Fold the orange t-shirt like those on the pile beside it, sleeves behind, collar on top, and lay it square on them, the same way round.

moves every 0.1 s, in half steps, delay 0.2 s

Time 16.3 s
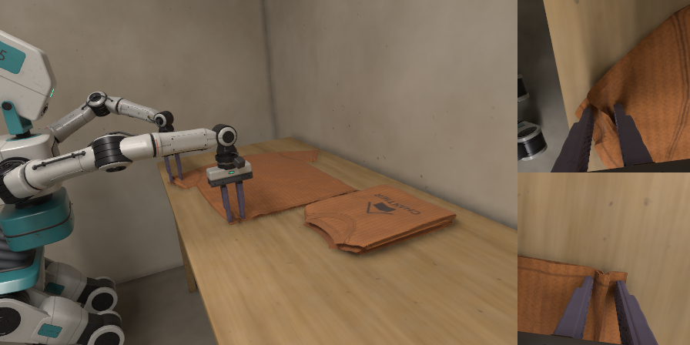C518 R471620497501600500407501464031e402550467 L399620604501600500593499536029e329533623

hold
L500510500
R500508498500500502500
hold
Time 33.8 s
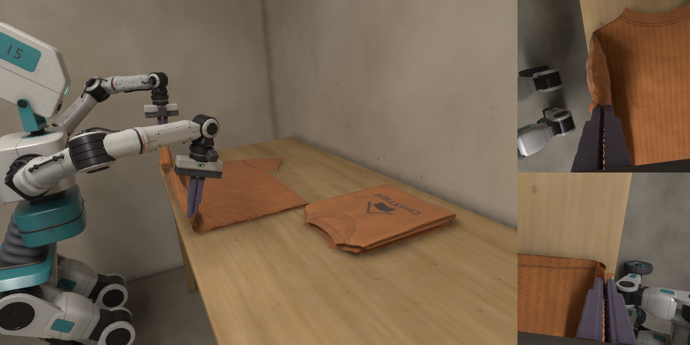C518 R439608485472595490411470467004e401543444 L396582602493600498593508535003e329518627

R474500494500498502500 L469500491 B516500496
R474500494 L469500493500498500500 B516500496
R474500494498498500500 L467500492e473486509 B516500496
R473500492 L465500490 B516500496
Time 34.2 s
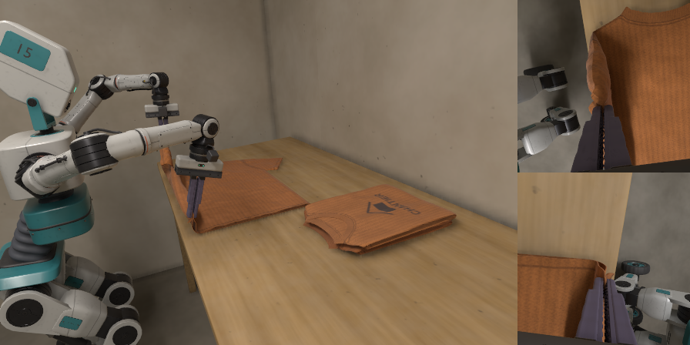C518 R440608485471595490411470467004e403544441 L396582602492600497593508535003e331517632

R473500492 L465498492 B516500496
R472500494500498502500 L467500492498498500500 B517500496
R472500494 L465500490 B517500496
R471500493 L465500492500498502500 B517500496
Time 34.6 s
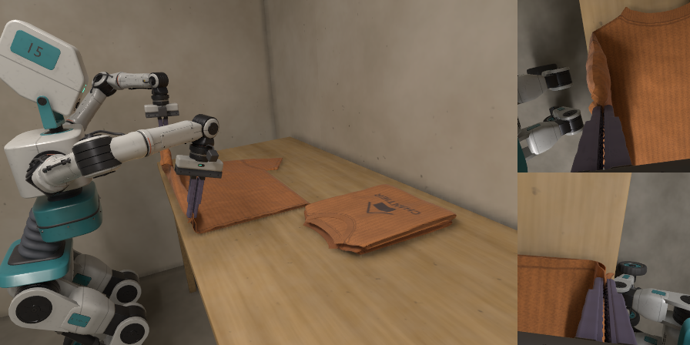C518 R440608484472595489411470467004e406545438 L396582602492600497593508535003e333514637

R471500493500498500500 L465498492 B517500495
R471500493 L465500490500498500500 B517500495
R472500494 L467500490e475490506 B517500496
R474500494500498502500 L465500492e474490504 B517500496
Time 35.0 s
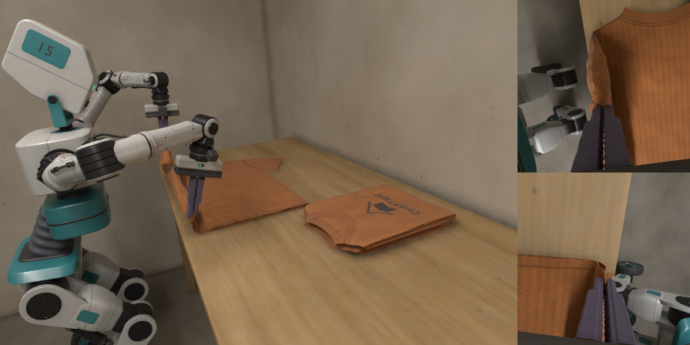C518 R440608484472595490411470467004e408546436 L396582602492600497593508535003e336513643

R474500494 L466500494500498502500 B516499496
R474500494 L468500493 B516499496
R474500496498498500500 L469498491 B515500496
R476500495 L469500493498498500500 B515500496
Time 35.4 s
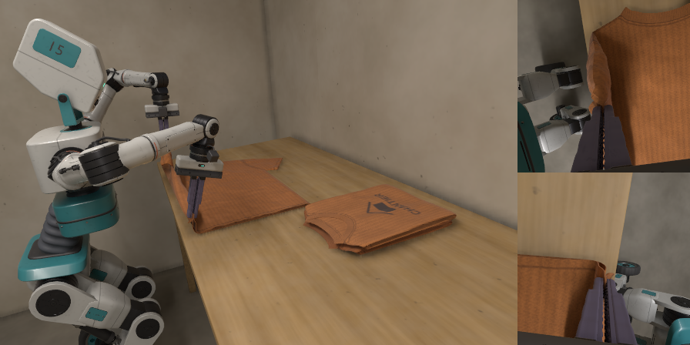C518 R440608484471595490411470467004e411548434 L396582602492600497593508535003e339511647

R476498495e489500490 L468500495 B515500496
R476500495500498502500e487500489 L469500493 B514500497
R479500497 L474500494500498502500 B513500497
R481500496 L474500494 B512500497
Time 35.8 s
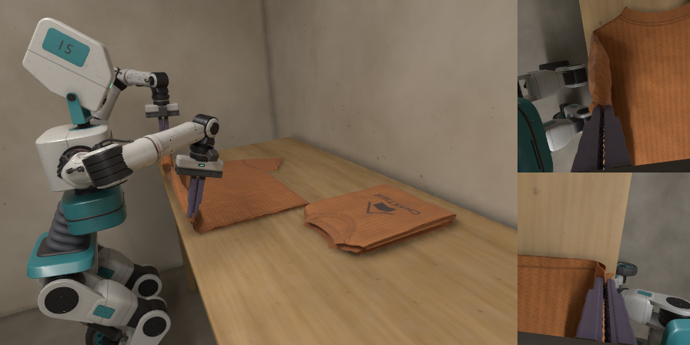C518 R440608485472595489410470467004e413549433 L396582603492600497593508535003e342511651

R481500496 L476500494 B512500497
R483500496500498500500 L478500495500500500500 B511500497
R485500497 L480498495 B510500497
R485500497 L480500495500498500500 B509500498
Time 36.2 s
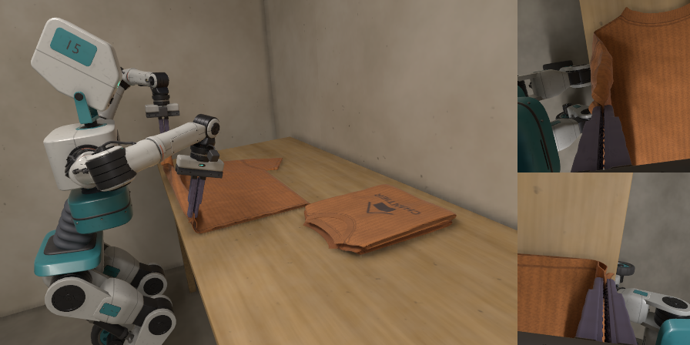C518 R440608485471595489411469467004e415550432 L396582603492600497593509535003e345511654

R487500497 L483500498 B508500498
R489500498 L485500497e487494499 B507500498
R491500498 L487500497 B506500498
R492500500500498502500 L489500498 B505500499
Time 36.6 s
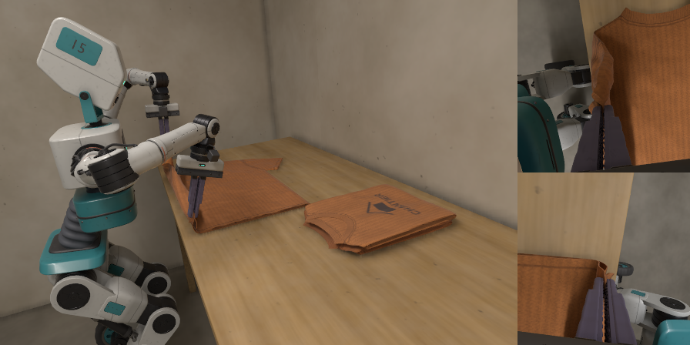C518 R440608485472595490411470467004e416552431 L396582603492600497593508535003e347511656

R494500499 L492500500 B503500499
L494500499500498500500 B502500499
R498498500 B502500500
hold
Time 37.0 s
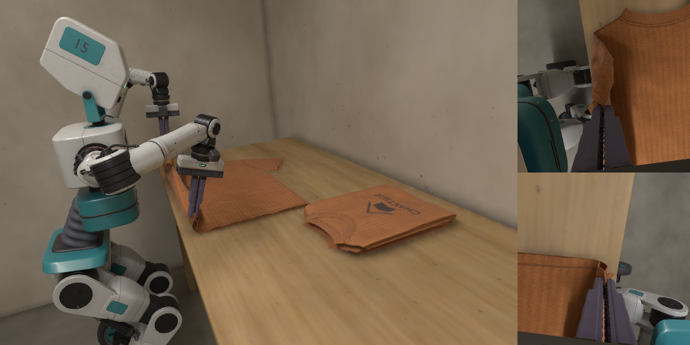C518 R440608485471595490411469467004e417552431 L396582603492600497593508535003e347510657

L500500500
hold
hold
hold
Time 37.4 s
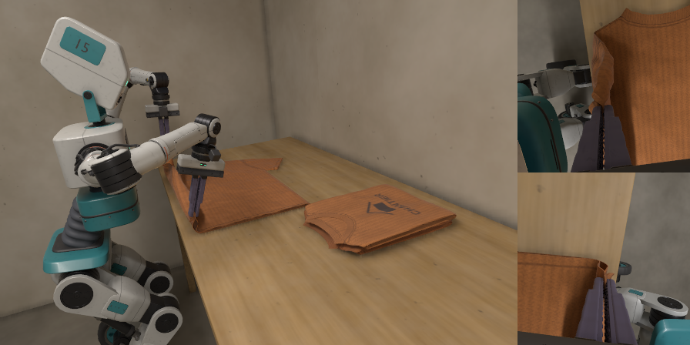C518 R441608486471595490411469467004e418552431 L396582603492600497593508536003e347510657

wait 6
R504498501499500502500 L512500505499500502500
R507496502497498505500 L523500509498502507500
R510498506496498507500 L532502513496502509500
R512502505496500509500 L534504514496500509500
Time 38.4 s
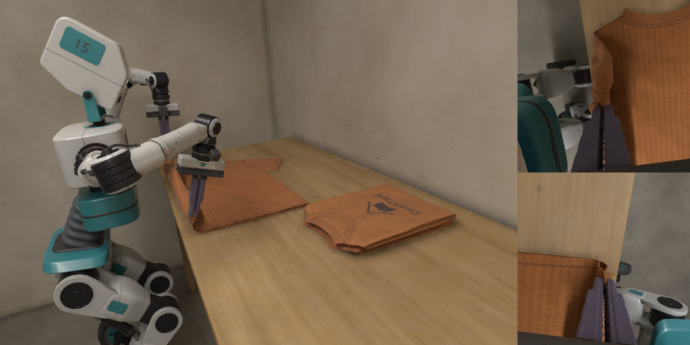C518 R441608486471595490411469467004e418552431 L397582603492600497593509536003e348510658

R514504505496500509500 L539508515496500509500
R514504505496500509500 L545510516497500511500
R514504505497500511500 L550514519497500513500e548514486
R515504504495500514500 L550520521495500514500e552516485
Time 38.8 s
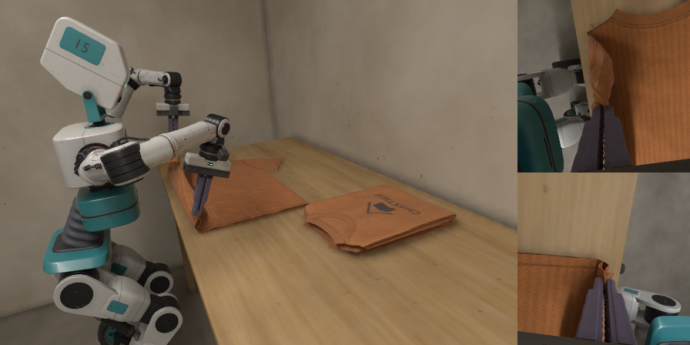C518 R443608487465593487413462467004e423549436 L404583606484599494592517535003e356513657

R515506504495500514500 L552524518495500514500
R516508506495500514500 L550530521495500514500
R516510506495500514500 L550534519495500514500
R514510507495500514500 L547538517495500514500
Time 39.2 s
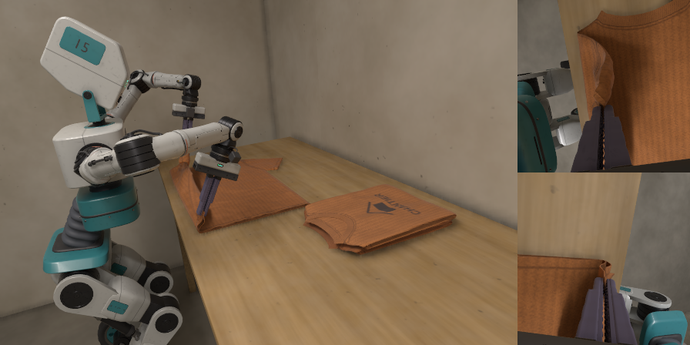C518 R446609488457589484417454468004e428547441 L414586610475596491590526534003e368517654

R514512505495500514500 L543542516496500515500
R513514503495500514500 L537546516496500515500
R509514504495500512500 L532546513495500514500
R507512504495500512500 L527546510495500512500
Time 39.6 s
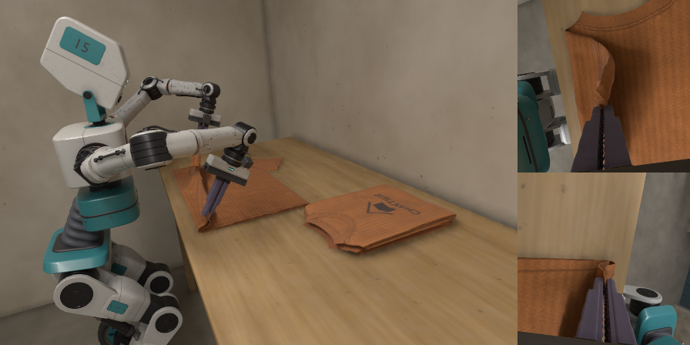C518 R450611489447583480423444470004e434546449 L425595614463592486586539533003e381526651

R507512502495500512500 L523544509495500512500
R506510501495500512500 L518542508497500511500
R504506501496500509500 L514538505497500511500
R502502501498500509500 L509534502496500509500
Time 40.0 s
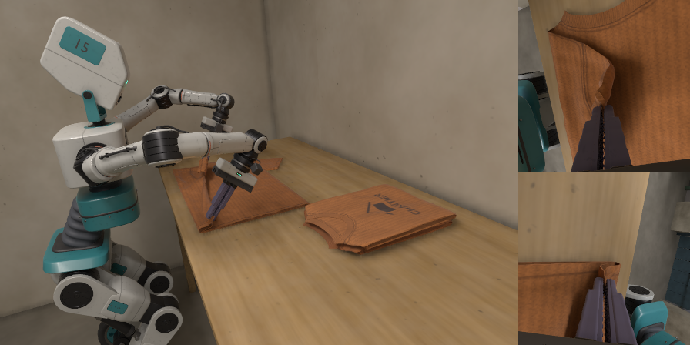C518 R452614490440577477428436473004e439548455 L432605617454587482581549531003e390536647

R502500500498500507500e509496518 L505530503498500507500e521526485
R500498500498500507500e507490519 L502524501499500506500e515518484
L502514500
R500500500
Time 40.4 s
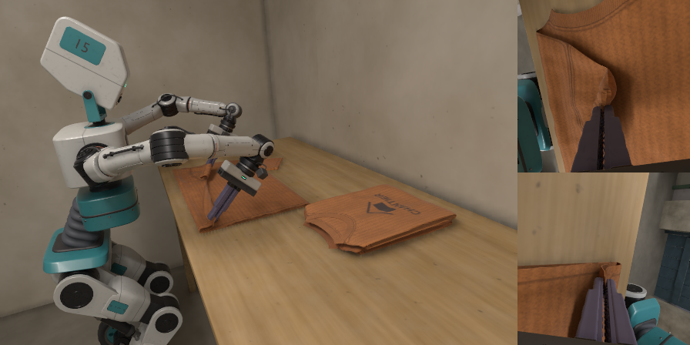C518 R452615490435572476432431474004e441548459 L434612617448583480578555530003e396544643

hold
L500498500498500500500
hold
hold
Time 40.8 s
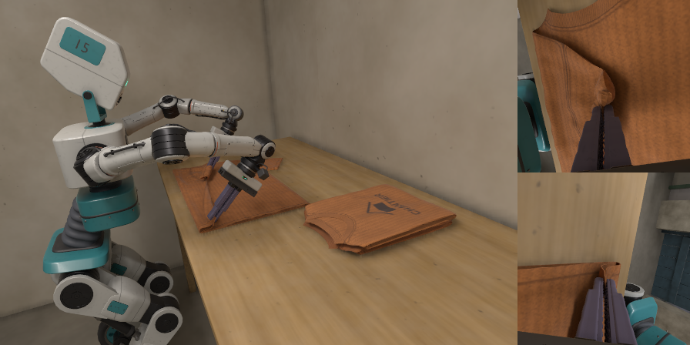C518 R453615490434571476434429475004e442548460 L434614617447582480577557529003e397545642

hold
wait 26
R493498498498498500500 L491500498
R486496495 L484500494500500502500
R484494494498500500500 L480500493
